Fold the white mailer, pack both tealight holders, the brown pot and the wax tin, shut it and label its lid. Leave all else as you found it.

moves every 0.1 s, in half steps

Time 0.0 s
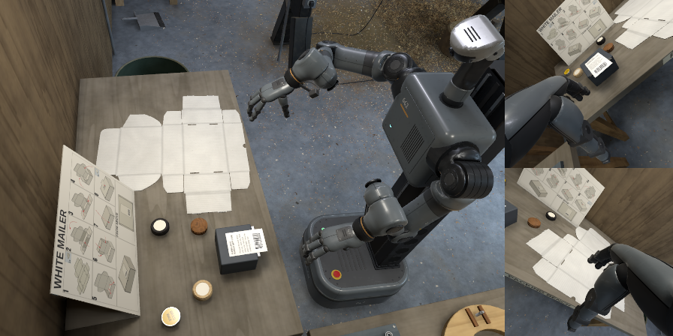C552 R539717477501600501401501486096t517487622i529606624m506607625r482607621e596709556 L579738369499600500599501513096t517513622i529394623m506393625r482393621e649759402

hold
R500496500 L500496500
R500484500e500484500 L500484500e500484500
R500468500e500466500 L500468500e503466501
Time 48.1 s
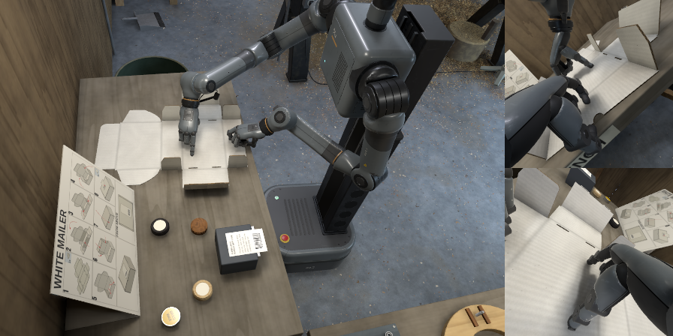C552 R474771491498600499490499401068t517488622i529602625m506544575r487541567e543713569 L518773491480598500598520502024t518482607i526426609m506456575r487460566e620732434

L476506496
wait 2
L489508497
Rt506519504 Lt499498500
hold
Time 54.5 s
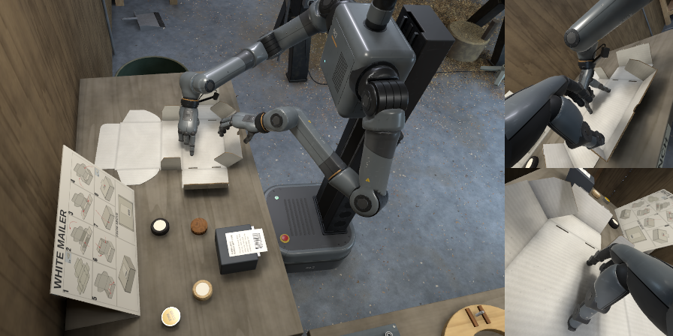C552 R473771490499600498489498401067t517488622i528600625m506544575r487541567e542713568 L513740473478597511587525457059t517490624i527415625m506412625r484413621e610723404

Rt500512503 L474468422502558499500t500494500i499511500m500512500r501512500
L473482425502552499500i500505500m500511500r501510500
L471496429503546501500t500498500i500505500m500505500r500505500
L465508430503542501500m500504500r500503500e466394439
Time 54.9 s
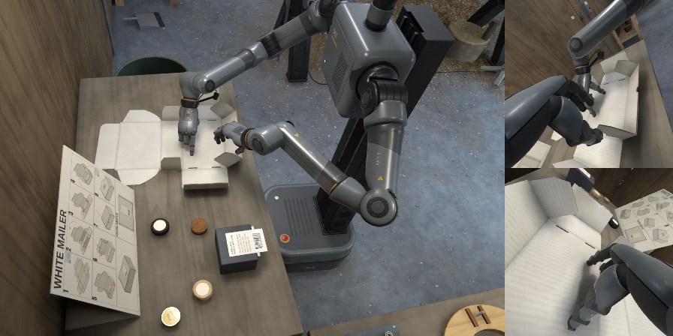C552 R473771491499600498489498401067t517488622i528600625m506544575r487541567e542713568 L509736458483597519564526427045t517485624i526424625m506424625r485423621e603697379

L460520426504540500500t500497500m500501500e469442472
L456530424504540500500i500502500m500502500e473500502
L454536420504544500500t500492498i500505499m500503499e465530519
L452540417505548501500t500498500i500499500m500500499e446534526
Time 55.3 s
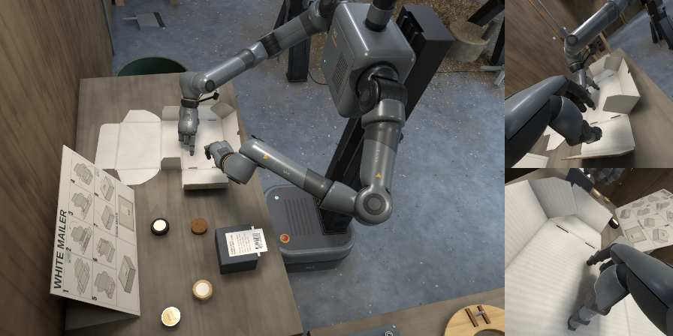C552 R473771491499600498489498401067t517488622i528600625m506544575r487541567e542713568 L500741442489596526538528412036t517480623i526428624m506426624r485424621e596693378

L451542415507548500500i500498500m500499500
Rt500513503 L453544418506548499500
L466558460504534500500t500501500
L482576509
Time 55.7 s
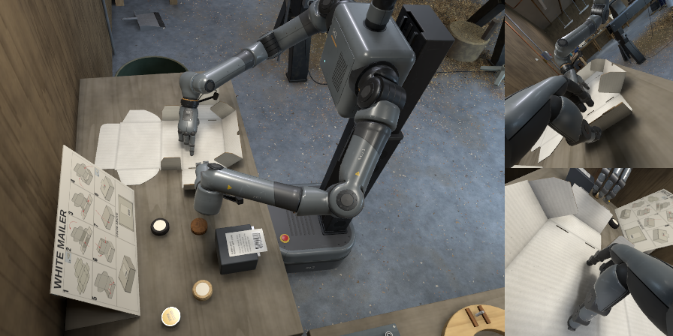C552 R473771491500600498489498401067t517488622i528600625m506544575r487541567e542713569 L493751430495594533511534407040t517481624i526425625m506425624r485424621e581699385

L492572528
Rt500512503 L495550522497500499500
L495526510
L495512503
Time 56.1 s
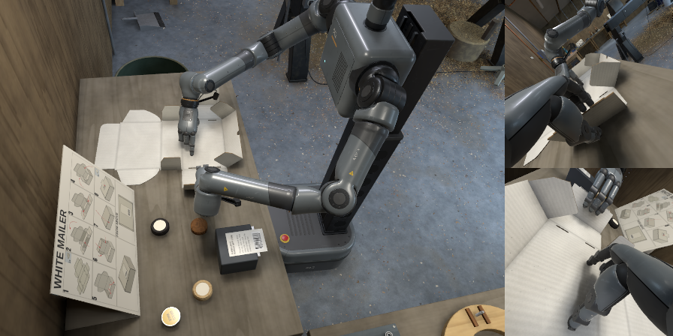C552 R473771491499600498489498401067t517488622i528600625m506544575r487541567e542713568 L493760434496595532511533406040t517481624i526425625m506425624r485424621e578703389

L495506499499500498500
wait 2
Lt500498500i500502500m500501500r500502500
Lt500495500i500505500m500505500r500505500
Rt500511502 Lt500495500
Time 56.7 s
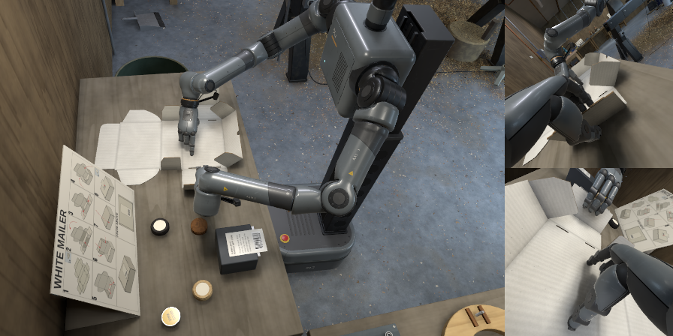C552 R473771491499600498489498401067t517488622i528600625m506544575r487541567e542713568 L493760434496595532511532406034t517478624i526428625m506427624r485427621e578703389

Lt500495500i500505500m500505500r500505500
Lt500496500i500505500m500505500r500505500
Lt500496500i500505500m500505500r500505500
Rt499511503 Lt500496500i500505500m500505500r500505500
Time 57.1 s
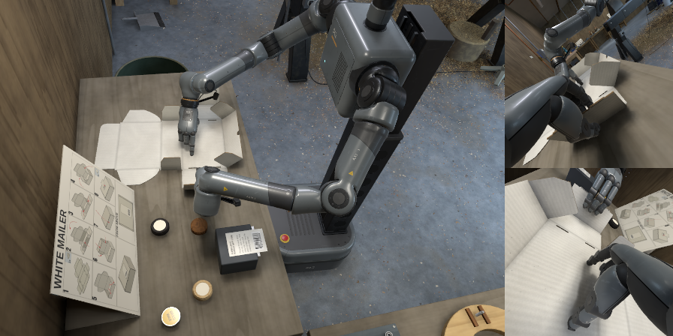C552 R473771491499600498489498401067t517488622i528600625m506544575r487541567e542713568 L493760434496595532511532406023t517474624i525434625m506434624r486433621e578703389

Lt500496500i499505500m500505500r500505500
Lt500495500i499505500m500505500r500505500
Rt499510502 Lt500495500i499506500m500505500r500505500
Lt500495500i499506500m500505500r500505500
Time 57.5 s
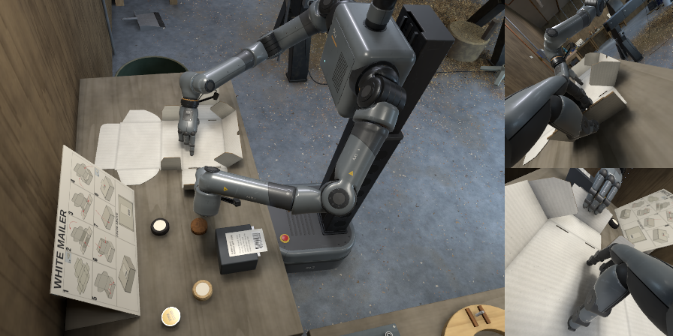C552 R473771491499600498489498401067t517488622i528600625m506544575r487541567e542713568 L493760434496595532511532406012t517468624i525440625m506440625r486439621e578703389

Lt500495500i499506500m500505500r500505500
Lt500495500i499506500m500505500r500505500
Lt500495500i499506500m500505500r500505500
Rt500509502 Lt500495500m500505500r500505500
